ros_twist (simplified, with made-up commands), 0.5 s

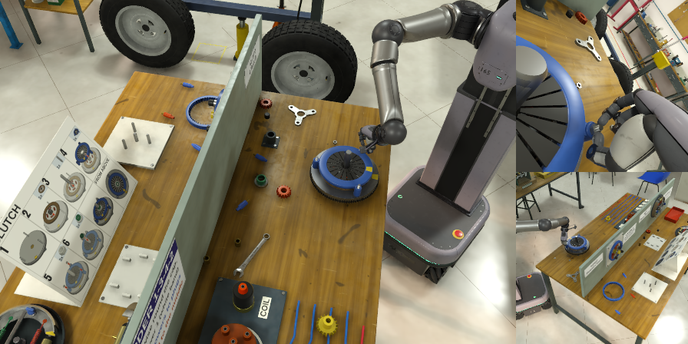R 468 -189 77, -2 -4 -100, -51 -86 5, 4, tips 11 27 90, 16 49 90, 6 38 53, -8 35 48. Base. Camera 1463 281 1244, -46 -43 -78, -69 73 0

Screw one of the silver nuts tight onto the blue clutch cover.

twist: {linear: {x: 0.003, y: 0.006, z: 0.001}, angular: {x: 0.00, y: -0.01, z: -1.84}}
gripper: {position: 0.000}
thumb: {thumb_x: 0.003, thumb_y: -0.001, thumb_z: 0.002}
index: {index_x: 0.000, index_y: 0.000, index_z: 0.000}
middle: {middle_x: 0.000, middle_y: 0.000, middle_z: 0.000}
ring: {ring_x: 0.000, ring_y: 0.003, ring_z: -0.002}
cmd_vel: {linear: {x: 0.000, y: 0.000}, angular: {z: 0.000}}
